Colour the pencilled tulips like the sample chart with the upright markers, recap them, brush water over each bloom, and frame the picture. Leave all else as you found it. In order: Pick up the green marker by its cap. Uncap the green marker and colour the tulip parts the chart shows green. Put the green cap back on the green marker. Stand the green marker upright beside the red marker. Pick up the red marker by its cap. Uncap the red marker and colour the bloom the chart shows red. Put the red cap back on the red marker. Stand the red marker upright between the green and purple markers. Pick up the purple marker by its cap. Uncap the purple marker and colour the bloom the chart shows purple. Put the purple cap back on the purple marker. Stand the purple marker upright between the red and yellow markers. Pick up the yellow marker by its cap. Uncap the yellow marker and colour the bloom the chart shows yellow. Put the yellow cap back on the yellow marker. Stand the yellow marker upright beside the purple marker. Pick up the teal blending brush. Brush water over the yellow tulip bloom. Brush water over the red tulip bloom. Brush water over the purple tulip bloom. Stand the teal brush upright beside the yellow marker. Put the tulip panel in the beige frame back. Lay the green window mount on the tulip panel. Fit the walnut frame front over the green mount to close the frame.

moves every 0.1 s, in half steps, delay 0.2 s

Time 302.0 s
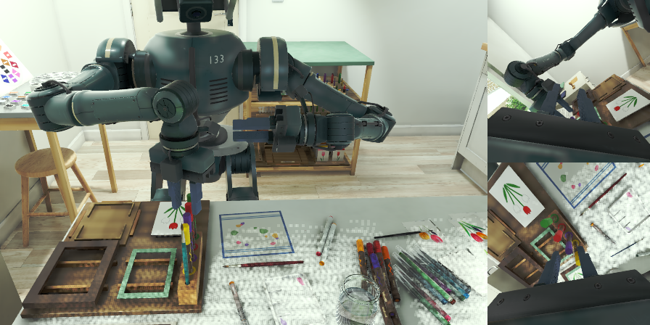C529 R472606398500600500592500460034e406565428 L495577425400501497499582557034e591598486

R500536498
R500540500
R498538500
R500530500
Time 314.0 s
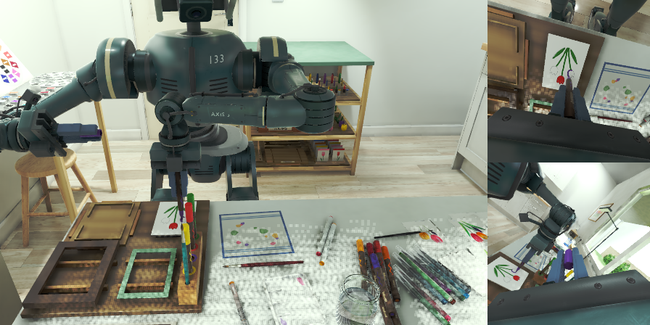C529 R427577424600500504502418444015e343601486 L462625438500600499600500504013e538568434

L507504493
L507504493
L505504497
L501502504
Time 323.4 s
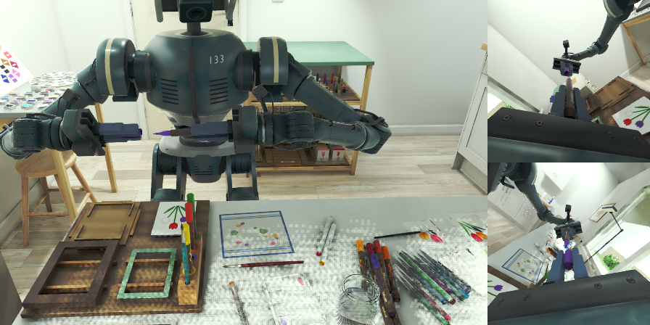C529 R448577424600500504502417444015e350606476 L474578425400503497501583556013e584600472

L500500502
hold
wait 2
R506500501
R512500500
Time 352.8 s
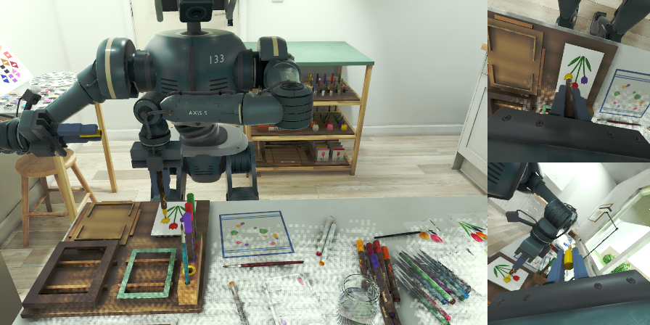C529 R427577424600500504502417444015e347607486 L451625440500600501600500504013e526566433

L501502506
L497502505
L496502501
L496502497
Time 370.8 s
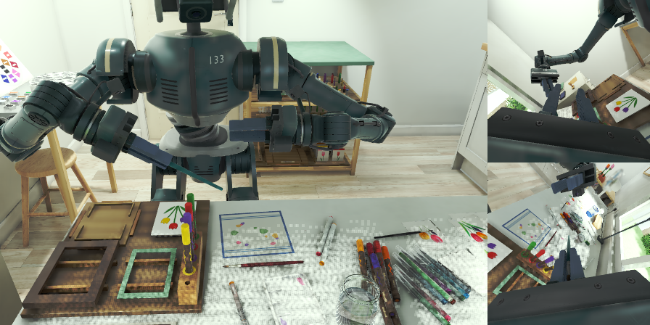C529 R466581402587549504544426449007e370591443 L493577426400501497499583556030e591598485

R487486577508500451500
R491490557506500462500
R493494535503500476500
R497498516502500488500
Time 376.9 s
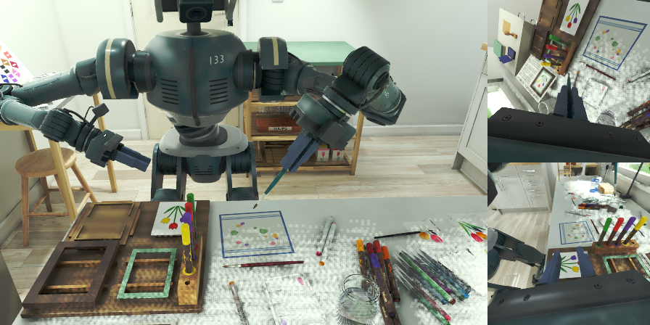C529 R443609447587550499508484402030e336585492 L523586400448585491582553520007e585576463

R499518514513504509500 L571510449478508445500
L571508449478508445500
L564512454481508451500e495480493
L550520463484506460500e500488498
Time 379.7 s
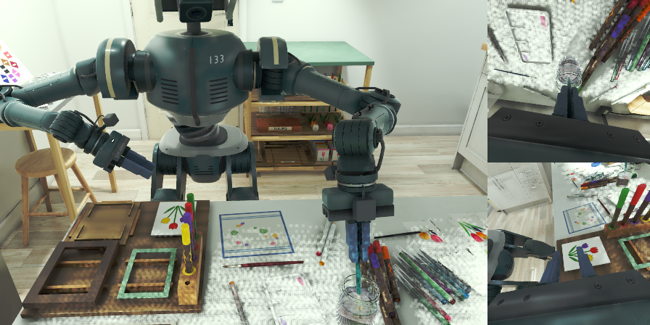C529 R443616451581558503504500400030e336585491 L552618375508595470600493505007e580578458

hold
R504510501 L499490504
R508522502 L498476508
R512540502502498500500 L497456514
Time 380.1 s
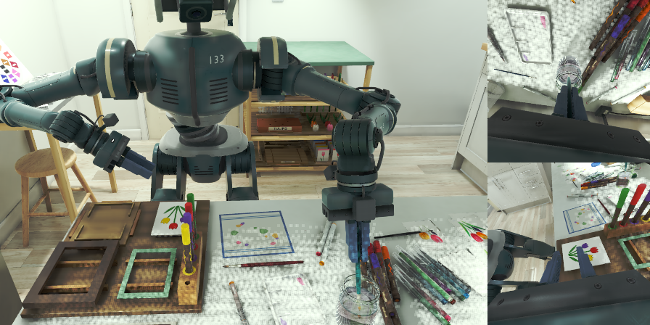C529 R443616451581558503504499400030e336585491 L552618375508595470600493505007e580578458

R516558501 L494440519e507472504
R520568502 L493430523e507466504
R522570502 L489430526
R520566502 L474442536502500500500
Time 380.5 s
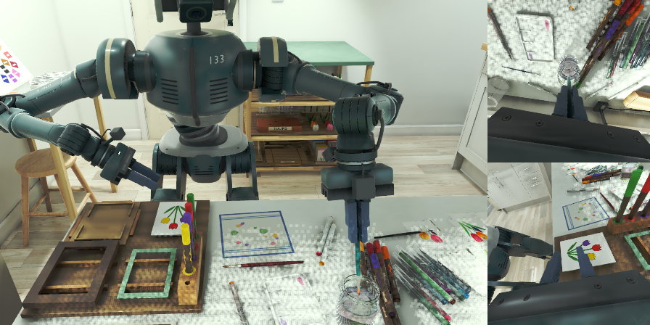C529 R446626452581558505505500400030e338592490 L551607378509595470600493505007e582574458

R516560501 L458458545506500501500
R510548502 L442474556510500502500
R504536501 L426490565511500504500
R500522500 L417496569511500504500e490486488
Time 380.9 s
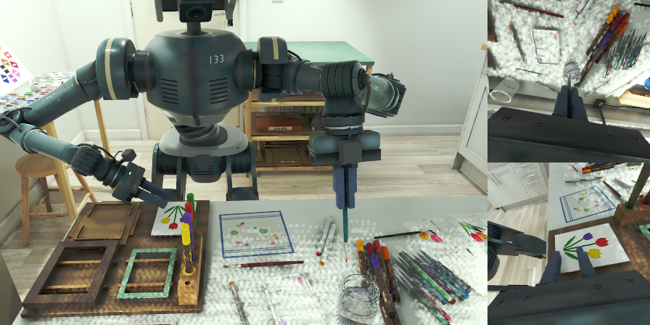C529 R450639452582558505505500400030e342601490 L545596386508596472600493505007e582569459

R500512500 L414498571512500502500e489466492
L416498571512500502500e486462487
L416500571513500505500e481462484
L414500571513500505500e477464481
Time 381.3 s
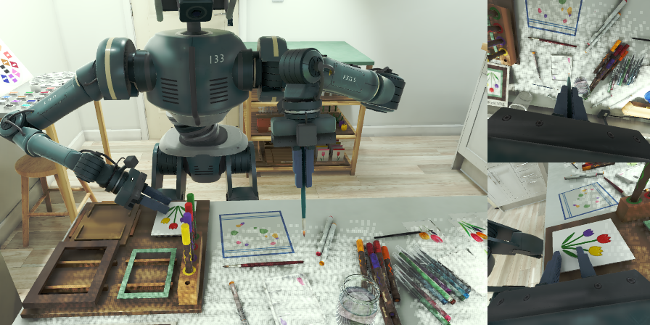C529 R451643452582557504505500400030e343603490 L527594402506598479600494505007e580566457

L414496571513500505500e470460478
L414496571513502505500e466468475
L415498569511500504500
L414498571511500504500
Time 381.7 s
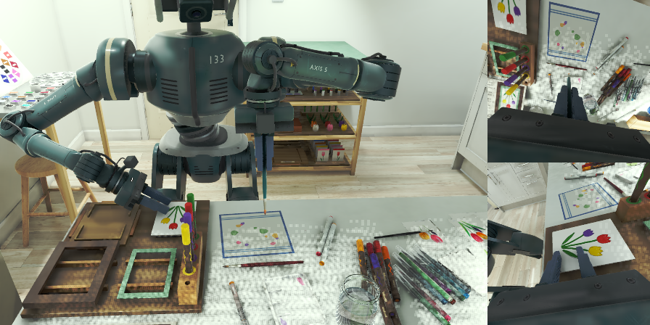C529 R451643452582557504505500400030e343604490 L510594417504599488600497504007e576558453

L417498569511500504500
L414502562511500504500
L412508552510500502500
L407520534508500502500
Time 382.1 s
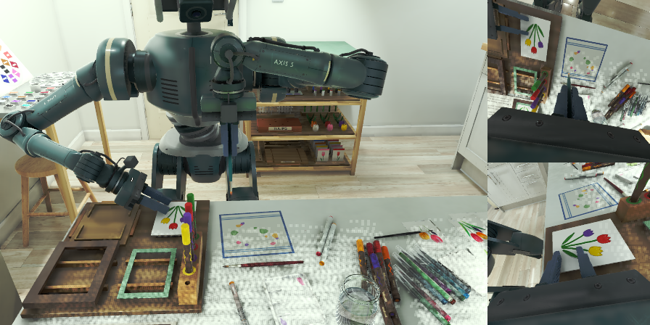C529 R451643452582557504505500400030e343604490 L491593432501600496600499504007e565554446

L405530518
L405536505
L404540501
L406542500e416510483
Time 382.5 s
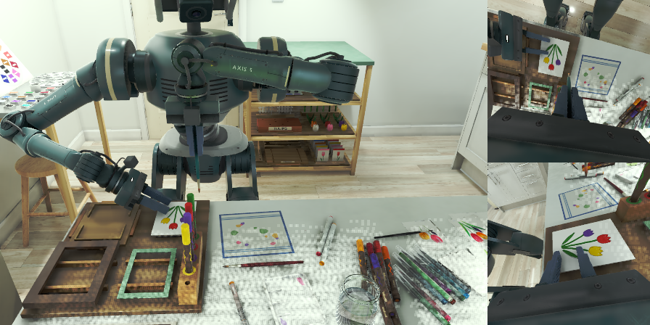C529 R451643452582557504505500400030e343604490 L472598439501600500600499504007e548554438

L416544500
L441548498
L466548497
L484538497
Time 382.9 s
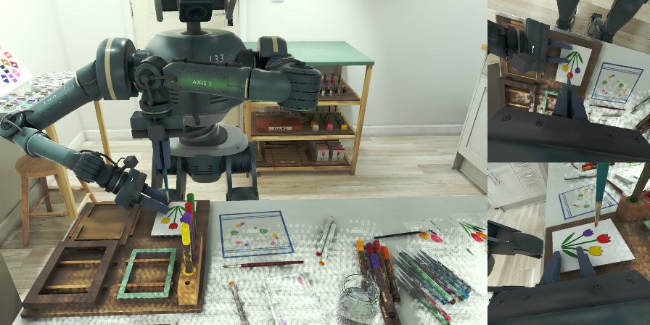C529 R451643452582557504505500400030e343604490 L453607439501600500600499504007e529556434

L496526499
hold
hold
L500500498
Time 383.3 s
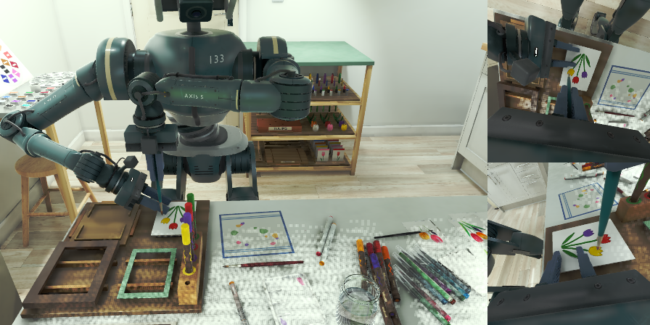C529 R451643452582557504505500400030e343604490 L450615439500600500600500504007e525561433

hold
hold
hold
hold
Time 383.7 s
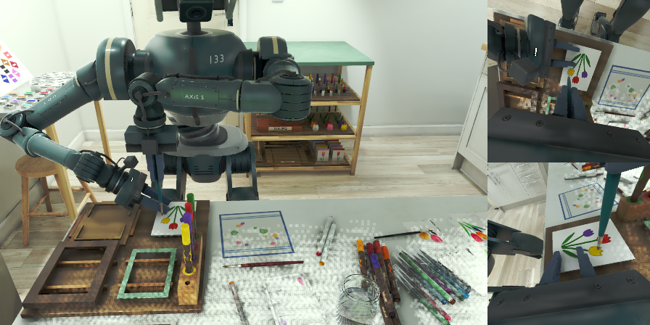C529 R451643452582557504505500400030e343604490 L450615439500600500600500504007e525561433

L500508498
L501514496
L501514496
L500512498
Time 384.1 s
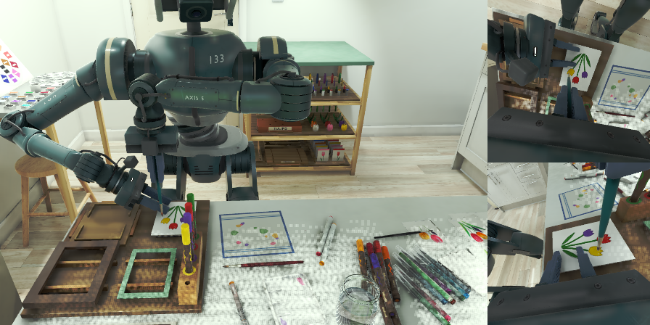C529 R451643452582557504505500400030e343604490 L450616439500600500600500504007e525561433

L500510498
L500508498
hold
L500502500
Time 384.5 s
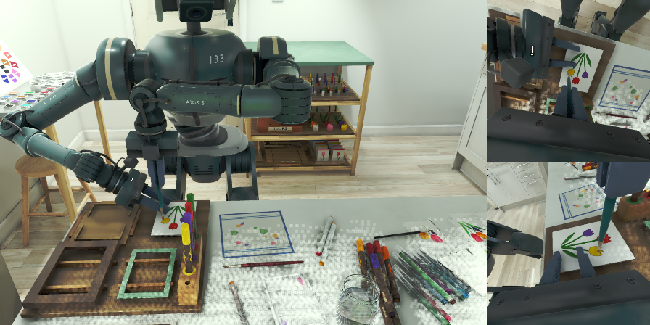C529 R451643452582557504505500400030e343604490 L450618438500600500600500504007e525563433

hold
hold
L507502497
L513502496
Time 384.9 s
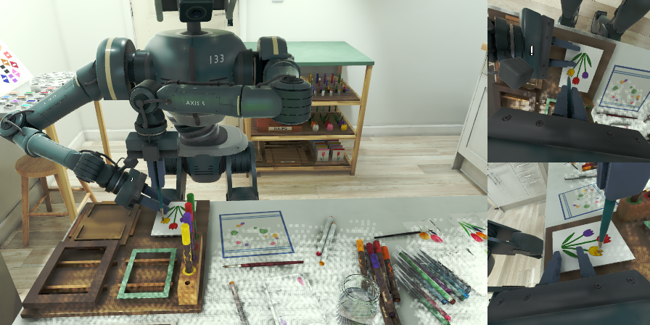C529 R451643452582557504505500400030e343604490 L450618438500600500600500504007e525563433

L517502495
L515502497
L502502502
L489502506
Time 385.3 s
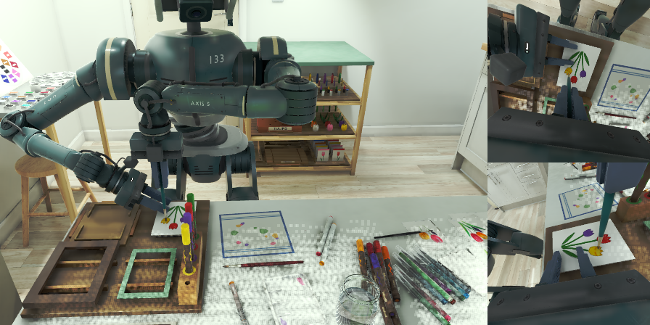C529 R451643452582557504505500400030e343604490 L453618438500600500600500504007e528563433

L480502508
L480502508
L495502505
L512502500
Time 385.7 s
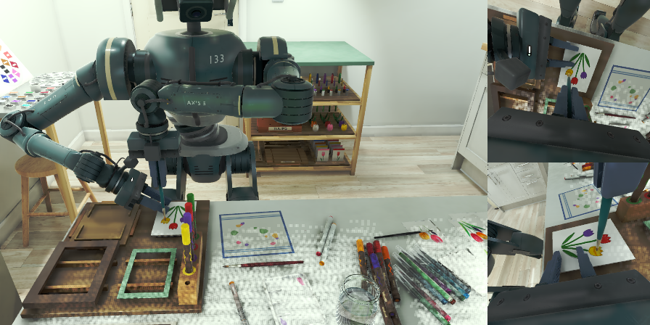C529 R451643452582557504505500400030e343604490 L451618439501600499600499504007e526563433

L521502498
L521502498
L506502501
L491502504
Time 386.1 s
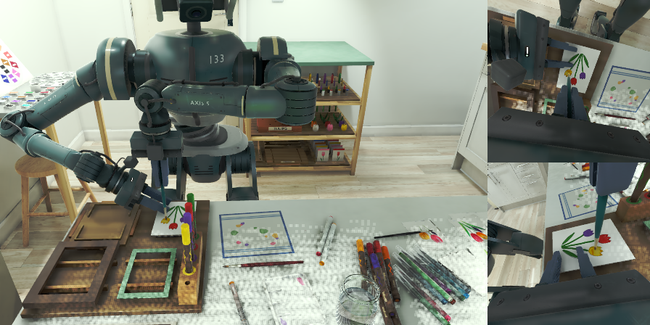C529 R451643452582557504505500400030e343604490 L453618439500600500600500504007e527563433

L480502508
L480502508
L493502503502500502500
L508502500
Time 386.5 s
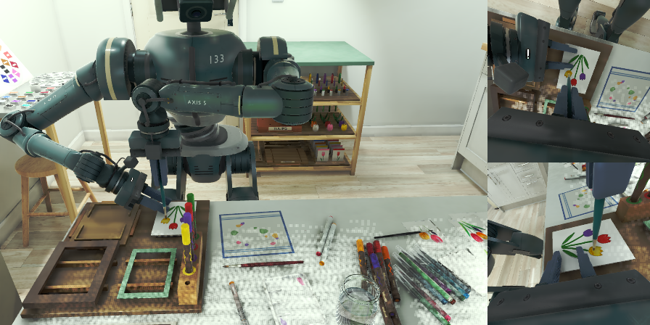C529 R451643452582557504505500400030e343604490 L451618440501600499600499504007e526563433

L516502499e516492501
L516502499e516490501
L506502499e502498500
L496502501
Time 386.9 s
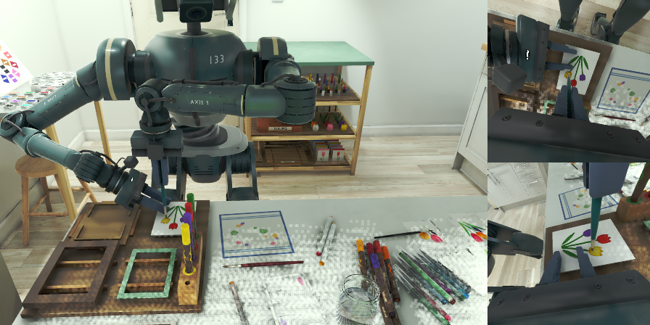C529 R451643452582557504505500400030e343604490 L452618441499600500600501504007e527563433

L487502502
L487502502
L492496498
L501492496
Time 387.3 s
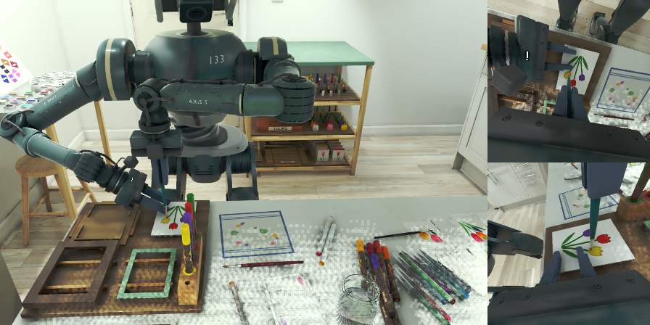C529 R451643452582557504505500400030e343604490 L452618441501600500600499504007e526562433

L512492482
L518496469
L520500463
L519502467
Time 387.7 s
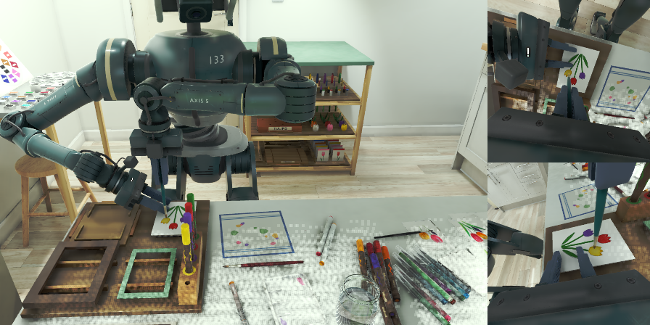C529 R451643452582557504505500400030e343604490 L453617438500600500600500504007e527562433

L513502476
L507504487
L501506494
L500508498
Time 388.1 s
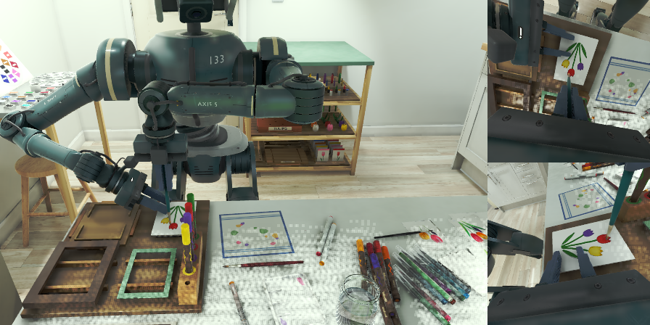C529 R451643452582557504505500400030e343604490 L456617433500600500600500504007e531563433

hold
hold
hold
hold
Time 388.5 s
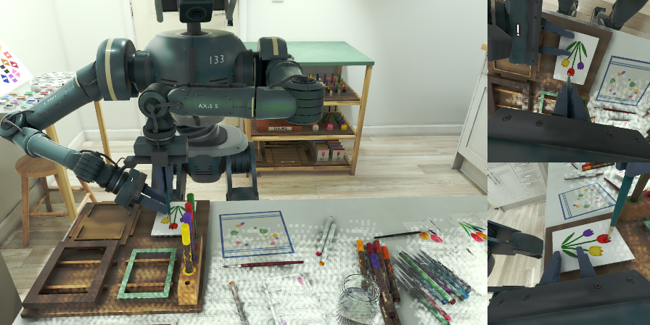C529 R451643452582557504505500400030e343604490 L456618432500600500600500504007e531563433

L508502500
L514502501
L518502500
L516502499
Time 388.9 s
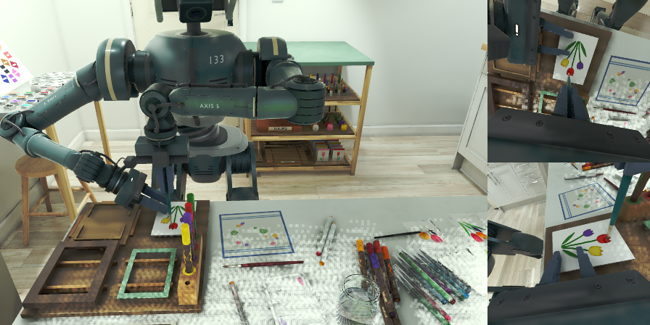C529 R451643452582557504505500400030e343604490 L457618432500600500600500504007e532563433

L502502500
L485502503
L475502503
L477502502
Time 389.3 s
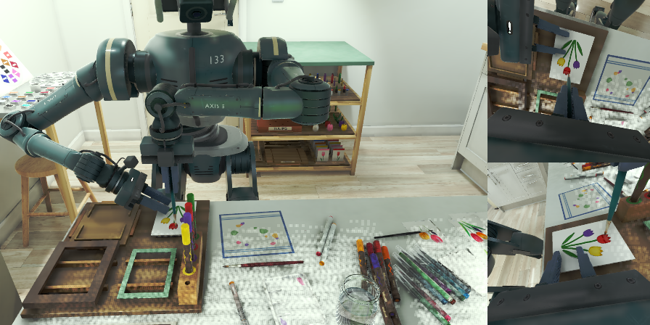C529 R451643452582557504505500400030e343604490 L459618432500600500600500504007e535564434

L496502501
L514502503
L524502503
L522502502
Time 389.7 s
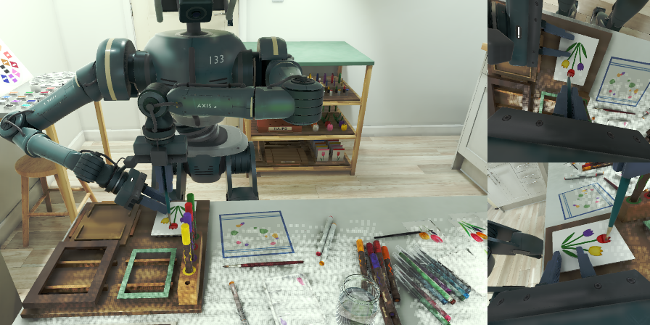C529 R451643452582557504505500400030e343604490 L456618433500600500600500504007e531563433

L505502503
L487502504
L475502503
L477502502
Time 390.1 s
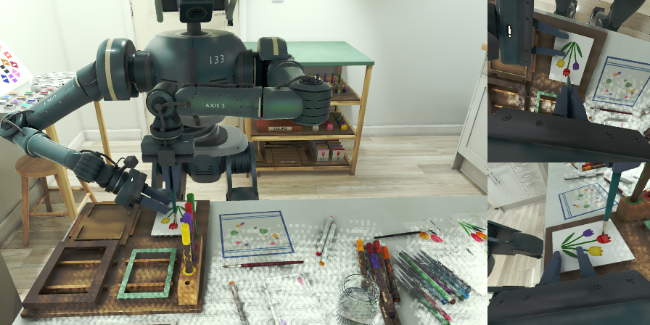C529 R451643452582557504505500400030e343604490 L459618434500600500600500504007e535564434

L493502503
L512502502
L522502502
L522502502e522496502
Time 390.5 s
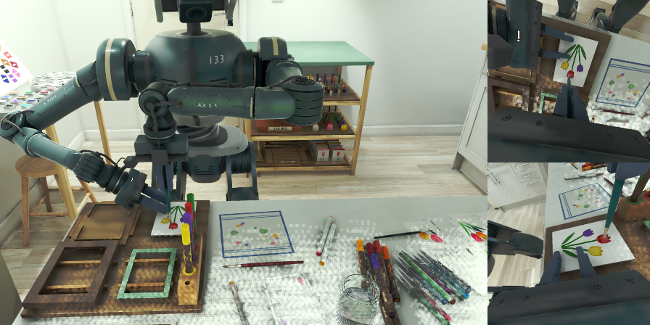C529 R451643452582557504505500400030e343604490 L456618434500600500600500504007e531564433

L505502503e504492501
L491502502
L481502502
L481502502
